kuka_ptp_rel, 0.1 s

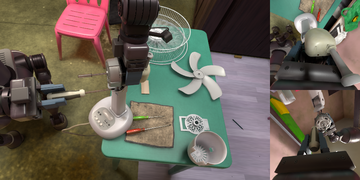R joints 96 9 -102 81 -61 -29 -11, 528 326 1038, 21 98 -5, -95 21 23, 25. L joints 64 102 -72 103 106 -59 92, 531 517 1054, 20 -14 -97, 96 -19 22, 74. Torso joints 247. Camera 788 368 1447, -42 30 -86, 43 90 10

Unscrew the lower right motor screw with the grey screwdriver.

R: PTP_REL {A1 -3.16, A2 0.23, A3 3.69, A4 -0.10, A5 0.16, A6 3.22, A7 7.94}
R: GRIP(0.0)
L: GRIP(65.0)
